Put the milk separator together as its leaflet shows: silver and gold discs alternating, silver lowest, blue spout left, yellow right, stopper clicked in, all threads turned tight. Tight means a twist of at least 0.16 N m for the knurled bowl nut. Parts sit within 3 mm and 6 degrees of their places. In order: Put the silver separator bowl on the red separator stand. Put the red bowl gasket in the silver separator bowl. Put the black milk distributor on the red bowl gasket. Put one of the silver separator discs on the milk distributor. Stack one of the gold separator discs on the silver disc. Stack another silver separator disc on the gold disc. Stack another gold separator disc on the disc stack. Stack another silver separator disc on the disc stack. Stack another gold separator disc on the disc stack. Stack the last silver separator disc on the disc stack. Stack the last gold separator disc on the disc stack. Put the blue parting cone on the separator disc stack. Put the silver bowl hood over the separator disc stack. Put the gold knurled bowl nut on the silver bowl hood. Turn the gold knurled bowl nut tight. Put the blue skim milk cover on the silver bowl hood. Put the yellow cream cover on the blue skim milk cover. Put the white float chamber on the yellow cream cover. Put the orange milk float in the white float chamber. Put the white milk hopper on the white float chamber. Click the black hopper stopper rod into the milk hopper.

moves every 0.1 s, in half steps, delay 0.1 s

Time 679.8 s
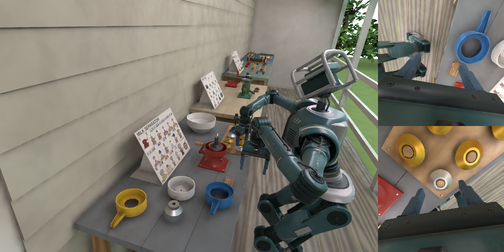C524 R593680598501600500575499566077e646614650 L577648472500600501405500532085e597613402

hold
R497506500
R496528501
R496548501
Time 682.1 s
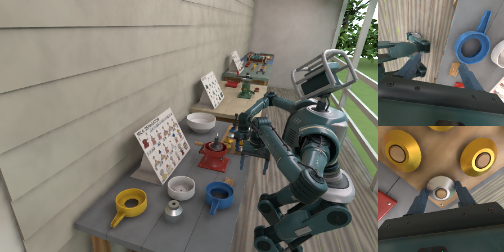C524 R592687598501600500575499566061e645617649 L577648472500600501405500532085e597613402

R489410493
R480402483
R464406470
R451414461e448454471
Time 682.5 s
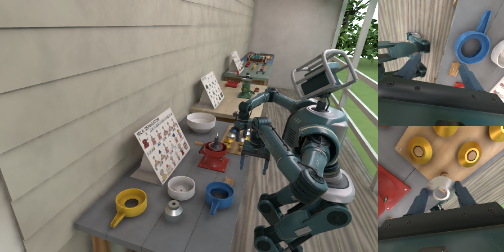C524 R588667594501600500575499566061e641609647 L577648472500600501405500532085e597613402

R447418456
R444418453
R440422451
R436430450
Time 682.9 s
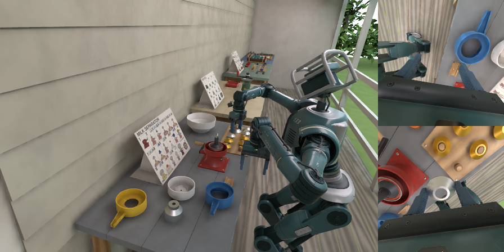C524 R575649584501600500575499566061e628600637 L577648472500600501405500532085e597613402

R431442444
R427458439
R421482436
R418504436
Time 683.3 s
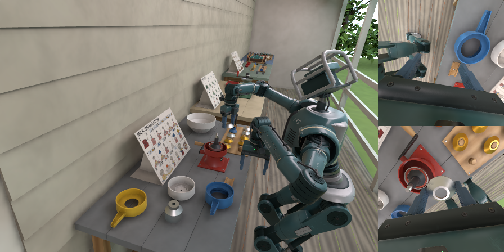C524 R559640571502600500575499566061e614595621 L577648472500600500405500532085e597613402

R426518442
R441522453
R466514476
R489506493
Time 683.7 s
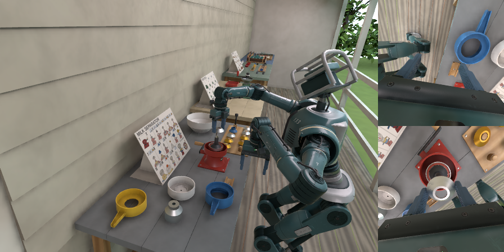C524 R547643561502600500575499566061e605597607 L577648472500600501405500532085e597613402

R498502501
hold
hold
hold
R498520501
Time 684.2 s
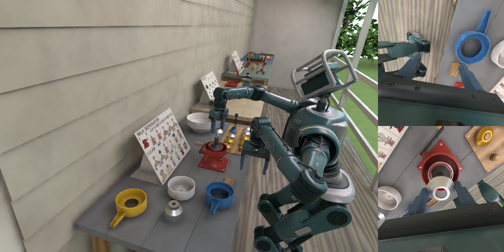C524 R547643561501600500575499566061e605597607 L577648472500600501405500532085e597613402

R497542503
R497556503
R500560500
R499560498
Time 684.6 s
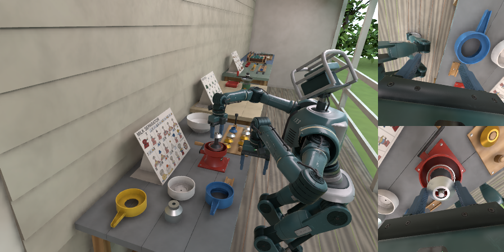C524 R546654561501600500575499566061e605602608 L577648472500600501405500532085e597613402

R500558500
R500546500
R500528500
R500512500
